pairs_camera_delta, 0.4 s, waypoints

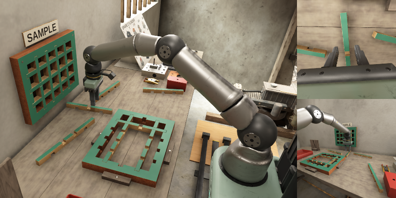R -248 6 1141, -7 85 53, -17 51 -84, 40. Camera 690, 7 -84 -53

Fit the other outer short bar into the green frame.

position x=-4 y=+38 z=+24 rotation rx=+0.1 ry=+0.0 rz=+0.1
